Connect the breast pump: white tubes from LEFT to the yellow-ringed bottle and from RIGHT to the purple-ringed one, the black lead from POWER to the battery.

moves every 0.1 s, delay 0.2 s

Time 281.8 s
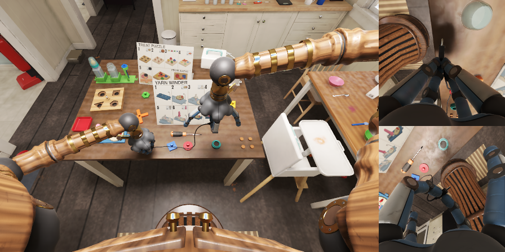C557 R525652348500600500502500400006t500487663i616500677m500512663r385500677e623551333 L440714345509600499432506573000t500509683i512498684m499494682r488502682e354623281 E500557

R528542500e516523489 L503492499500500501500
R528542500e514520488 L503492499500500502500
R528541500501499500500 L502492499
R528542500 L502492499500500501500
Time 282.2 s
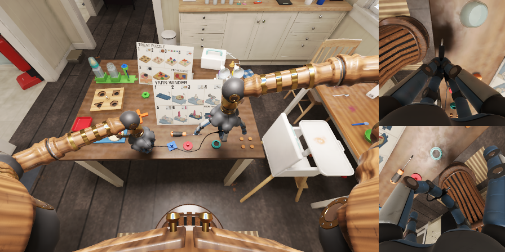C557 R537671348500600500502500400006t500487663i616500677m500512663r385500677e632562328 L441710345507600499432505573000t500509683i512498684m499494682r488502682e354622283 E500557

R528542500 L502492499500500502500
R528542499 L502492499
R528542500 L502492499500500501500
R528542500 L502492499500500502500
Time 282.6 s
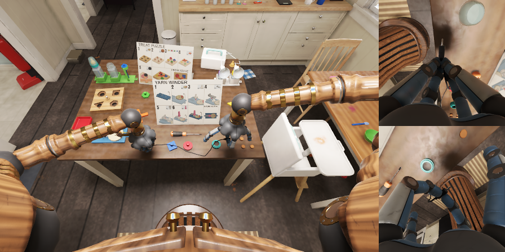C557 R550691349500600500503500400006t500487663i616500677m500512663r385500677e638571321 L442707345504600500432503573000t500509683i512498684m499494682r488502682e354621286 E500557

R528541500 L502493499
R527540500 L502493499500500501500
R525539500 L502493499500500501500
R521536500 L501494499
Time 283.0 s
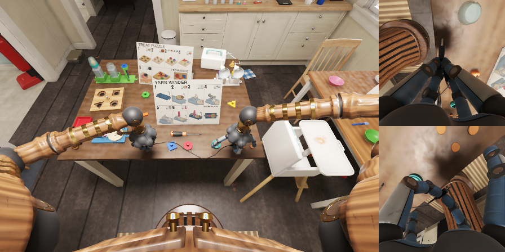C557 R562710349500600500503500400006t500487663i616500677m500512663r385500677e642581315 L442703345502600500432501573000t500509683i512498684m499494682r488502682e355620288 E500557

R516530500500499500500e502529485 L501495499500500501500
R509522499e501528486
R504516498
R501510499 L500499498
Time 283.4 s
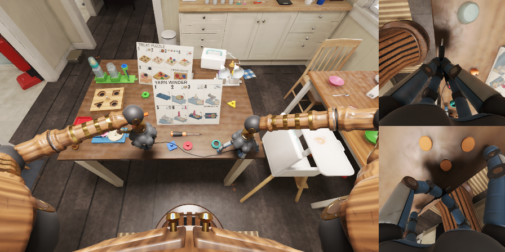C557 R571726350500600499504499400006t500487663i616500677m500512663r385500677e644592309 L443701345500600500432500573000t500509683i512498684m499494682r488502682e355619290 E500557

R500506499
hold
Rt500504497m500493495
hold
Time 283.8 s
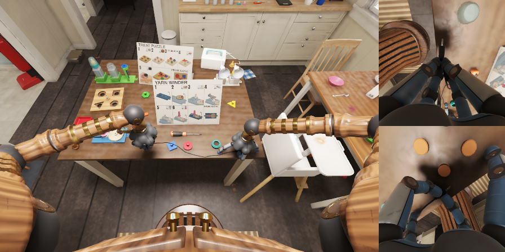C557 R573730350500600500504500400006t500487663i617501677m500512663r384500676e644596308 L443701345500600500432500573000t500509683i512498684m499494682r488502682e355619291 E500557

hold
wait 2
L500499500
hold
hold
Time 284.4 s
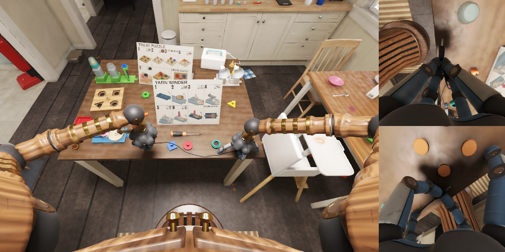C557 R573730351500600500504500400006t500487663i617501677m500512663r384501676e644596308 L443701345500600500432500573000t500509683i512498684m499494682r488502682e355619291 E500557

L501499500
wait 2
R500508498t500502499m500497498r500500501
R500511498500501500500t500501500i500500501m500499500r500500501
Rt500499500i499500500m500501500r501500500
